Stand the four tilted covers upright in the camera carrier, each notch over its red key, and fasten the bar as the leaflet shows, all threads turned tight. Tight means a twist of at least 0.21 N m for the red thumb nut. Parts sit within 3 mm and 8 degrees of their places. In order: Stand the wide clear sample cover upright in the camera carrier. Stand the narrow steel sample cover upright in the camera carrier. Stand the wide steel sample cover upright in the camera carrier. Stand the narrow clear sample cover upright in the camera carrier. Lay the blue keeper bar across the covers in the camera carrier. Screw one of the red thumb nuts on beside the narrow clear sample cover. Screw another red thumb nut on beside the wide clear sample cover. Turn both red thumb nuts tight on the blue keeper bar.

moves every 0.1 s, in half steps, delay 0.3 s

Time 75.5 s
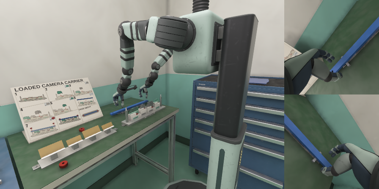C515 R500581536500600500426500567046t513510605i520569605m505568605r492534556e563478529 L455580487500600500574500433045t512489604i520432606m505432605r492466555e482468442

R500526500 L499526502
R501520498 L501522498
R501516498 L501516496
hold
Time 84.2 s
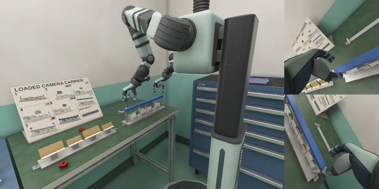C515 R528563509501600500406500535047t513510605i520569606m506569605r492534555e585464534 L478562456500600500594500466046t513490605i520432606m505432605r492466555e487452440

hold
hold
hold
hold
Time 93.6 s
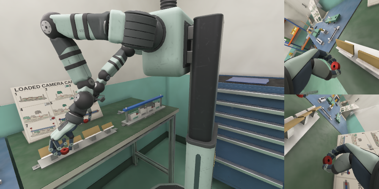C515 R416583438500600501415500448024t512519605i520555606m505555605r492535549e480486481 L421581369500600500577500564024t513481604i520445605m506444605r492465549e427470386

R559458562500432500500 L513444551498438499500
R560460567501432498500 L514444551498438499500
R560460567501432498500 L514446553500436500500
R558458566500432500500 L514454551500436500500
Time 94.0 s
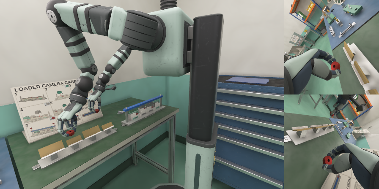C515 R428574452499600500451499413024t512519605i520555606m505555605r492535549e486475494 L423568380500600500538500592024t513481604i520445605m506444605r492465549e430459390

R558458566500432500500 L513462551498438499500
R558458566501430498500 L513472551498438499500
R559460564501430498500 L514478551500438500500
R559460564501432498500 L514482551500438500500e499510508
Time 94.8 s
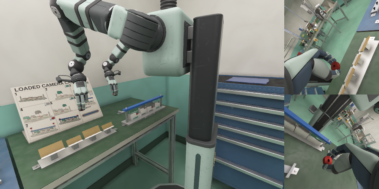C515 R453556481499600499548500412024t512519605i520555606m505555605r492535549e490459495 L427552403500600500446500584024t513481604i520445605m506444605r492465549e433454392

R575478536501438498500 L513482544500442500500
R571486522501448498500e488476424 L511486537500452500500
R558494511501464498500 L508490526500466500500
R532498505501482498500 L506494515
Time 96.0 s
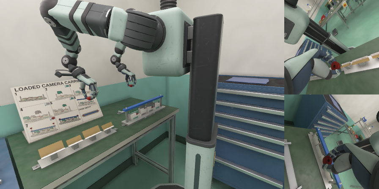C515 R478547497501600499596499473024t513519605i520556606m505555605r492536548e487445471 L431545421501600500403501526024t514481605i520445605m506444605r492464548e428461384

hold
hold
hold
B496496495
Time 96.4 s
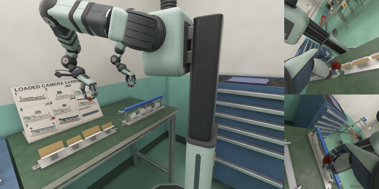C515 R478547496501600500596499472024t513519605i520556606m505555605r492536548e487445471 L431546420501600500403501526024t514481605i520445605m506444605r492464548e428461383

Lt499492499i499505499m500503500 B487487485
B477476472
Rt500510498m500497499 B468468462
B463463457
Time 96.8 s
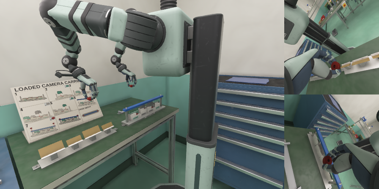C515 R480547497501600500596499471024t513519605i520556606m505555605r492536548e488445471 L432546421501600500404501527024t514481605i520445605m506444605r492464548e429461384

B462462456
B466466460
Lt502492498 B473474469
B484484481
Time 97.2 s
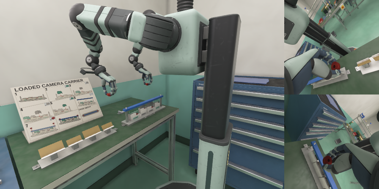C515 R512547509500600499592500460024t513519605i520556606m506556605r492536548e513445480 L456545439500600500407500538024t513481605i520445606m506444606r492464548e445461400

R489500494
hold
hold
hold
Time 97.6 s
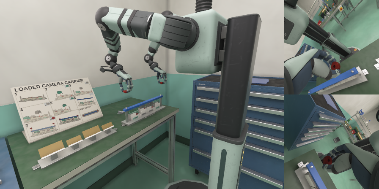C515 R535547514500600499588500453024t512519605i520556606m506556605r492536548e537445487 L473545449500600500411500545024t514481605i520445606m506444606r492464548e461461413

R511496499501500503500 L511494498501500503500
hold
hold
L500500500
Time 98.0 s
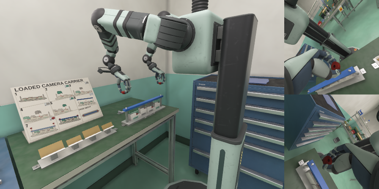C515 R532547514501600499588499453024t512519605i520556606m506556605r492536548e536445487 L470546449501600500411501545024t514481605i520445606m506444606r492464548e461461413

hold
hold
R504514499t502510498 L504514499
R504532499 L506532500
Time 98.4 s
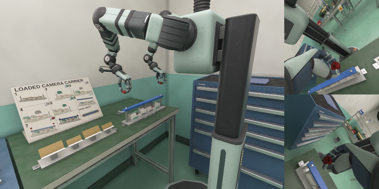C515 R533547514500600500588500453024t512519605i520556606m506556605r492536548e537445487 L471545449500600500411500545024t514481605i520445606m506444606r492464548e461461413

R504546501 L504548501
R501554503 L503556503500502500500
R501550503 L504552501
R503538503 L504538501
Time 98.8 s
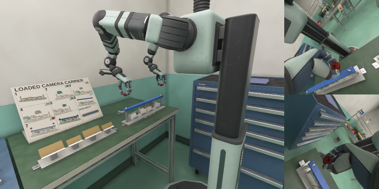C515 R533552514500600500588500453024t513519605i520556606m506556605r492536548e535448488 L472550449500600500411500545024t514481605i520445606m506444606r492464548e460463414

R504520499 L504520499
Lt500492498m500503498
hold
hold
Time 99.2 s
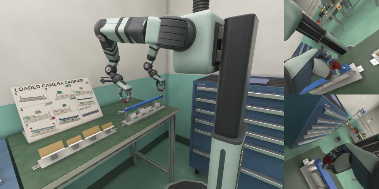C515 R533562515500600500588500453024t513519605i520556606m506556605r492536548e533456490 L472561450500600500411500546024t514481605i520445606m506444606r492464548e460470417

hold
hold
hold
R502498501 L503498499
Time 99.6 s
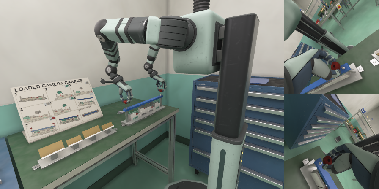C515 R533562514500600500588500453024t513519605i520556606m506556605r492536548e533456491 L472561450500600500411500546024t513481604i520445606m506444605r492464548e460471417

R504498501 L502498501
hold
hold
L503498499
hold
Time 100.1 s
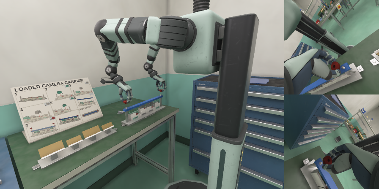C515 R533562515500600500588500453024t513519605i520556606m506556605r492536548e533456491 L472561450500600500411500546024t513481604i520445606m506444605r492464548e460471417

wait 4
R497508503 L498510493
R494518504 L494522487499500502500
R497520501 L495524490
R501514498 L501516496
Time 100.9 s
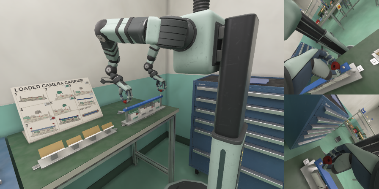C515 R533562515500600500589500453024t513519605i520556606m506556605r492536548e533456491 L472561450500600500411500546024t513481604i520445606m506444605r492464548e461471417

R503510497 L507508498
R506504496 L509504499
R506502496 L507502498
R504502495 L506504500
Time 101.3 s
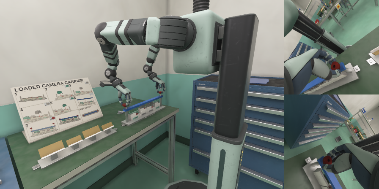C515 R532566515500600500588500453024t513519605i520556606m506556605r492536548e532460492 L470566448499600500411500546024t513481604i520445606m506444605r492464548e460473417

R504504495 L506504500
R503504497 L506502500
R503504499 L504502499
L501502498
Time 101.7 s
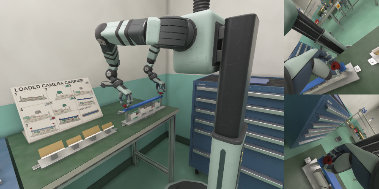C515 R533567514500600500589500453024t513519605i520556606m506556605r492536548e532460492 L471567449499600500411500546024t513481604i520445606m506444605r492464548e460474418

hold
hold
hold
L503494499
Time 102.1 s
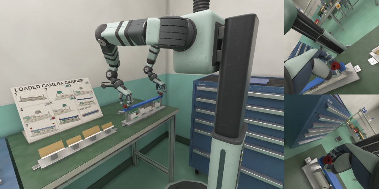C515 R533568514500600500589500453024t513519605i520556606m506556605r492536548e532461492 L471568449499600500411500546024t513481604i520445606m506444605r492464548e460475418

L503492499
L503492499
L503494497
hold
hold
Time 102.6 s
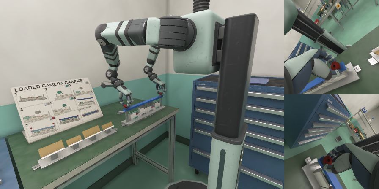C515 R533568514500600500589500453024t513519605i520556606m506556605r492536548e532461492 L471567449499600500411500546024t513481604i520445606m506444605r492464548e460475418

L504502499
hold
L503504499
hold
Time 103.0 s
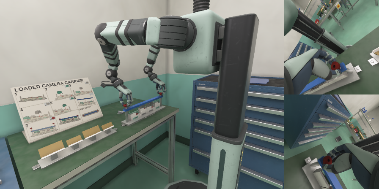C515 R533568514500600500589500453024t513519605i520556606m506556605r492536548e532461492 L471566449499600500411500546024t513481604i520445606m506444605r492464548e460474417

L503504499
hold
hold
hold
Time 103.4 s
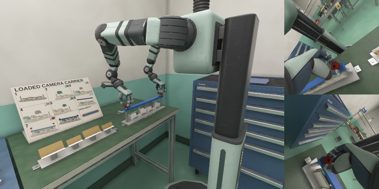C515 R533568514500600500589500453024t513519605i520556606m506556605r492536548e532461492 L472567449499600500411500546024t513481604i520445606m506444605r492464548e460475418

hold
Rt501514497i499492498m500495499 Lt501489498i498507498m500504499
Rt501515497r500500499 Lt501488498m500505499e499512502
Lr500500499
R503502499i499492497 L503502499i499507498e501520503
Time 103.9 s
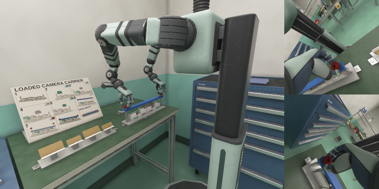C515 R533568514500600500589500453024t513519605i520556606m506556605r492536548e532461492 L472568449499600500411500546024t513481604i520445606m506444605r492464548e460475418

R503504499m499494498 L503506499t501488497
R503504499500512500500 L503506499500512500500
R503502499500536500500 L503506499500536500500
R502500501500562500500 L503504499500564500500
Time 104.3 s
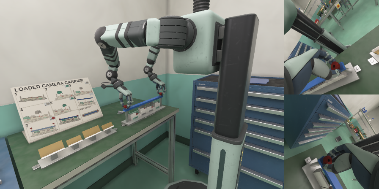C515 R533568514500600500589500453023t512520605i520556606m506556606r492536547e532461492 L472568449499600500411500546023t513480605i520445605m506444605r492464547e460478417

R502500501500586500500 L503504499500588500500
R502500501500600500500 L503504499500602500500
R502500501500606500500 L501504496500606500500
R503498499500606500500e600494578 L501504496500606500500
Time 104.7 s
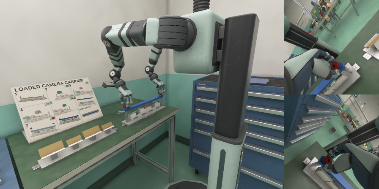C515 R533568514500600500568500426023t512520605i521555605m505555606r492536547e537461501 L472568449500600500432500573023t514480604i520445605m506444605r492464547e465476425

R501498498500606500500 L501504496498606499500
R501500498500606500500t505514496 L501504496499608497500e549476531
R501498498502604501500 L501504496499608497500
R501498498502604501500 L500504494501608498500
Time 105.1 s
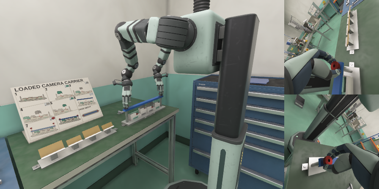C515 R533569514500600500495500400023t511520605i521555605m505556606r492536547e556459520 L472568449499600500503500600023t515480604i520445605m506444605r492464547e478469439

R501498498500604500500 L500504494501606498500t498488498e521482507
R501498498500606500500 L502504494499606497500e497490495
R501498496500606500500 L502504494499606497500e477500486
R501498496501604498500 L503506492501608498500
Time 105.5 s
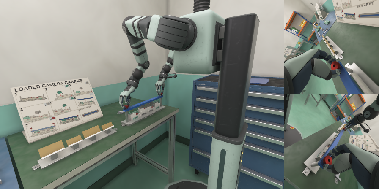C515 R533569515500600500425500434023t512521604i521556605m505556606r492536547e575457529 L472568449499600500574500567023t515480604i520445605m506445605r492464547e487462443

R501500496501606498500e495512503 L503506492501608498500e468492475
R501500496503592499500e477510501 L503504492499592497500
R501500496503568499500 L503506491499570497500
R501500496501552498500 L503506491501556498500t497489497
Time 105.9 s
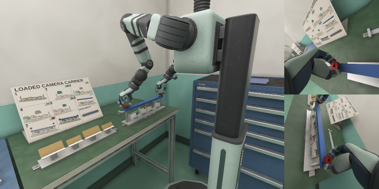C515 R533569515500600499400500507023t512521604i521556605m505556606r492536547e586458532 L472568449499600500600501494023t515480605i520444605m506444605r492464547e485459441

R502500494501548498500e429494478 L505506491499550497500
R502500494501548498500i498491498 L505506491499548497500
R502500494501548498500 L505506491499548496500
R502500494503546499500 L505506491501548496500
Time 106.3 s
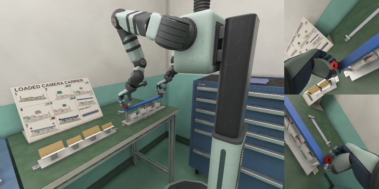C515 R533569515500600499416501555023t513521604i521556605m505556606r492536547e578459530 L472568449499600500584501446023t514479604i520444606m506443605r492464547e476457433

R501500496503546499500 L505504491501548498500
R501500496501548498500 L504504493499548497500
R501500496501560498500 L504504493499560497500
R501500496501574498500 L504504493501576498500t500491498i499509498m499507498
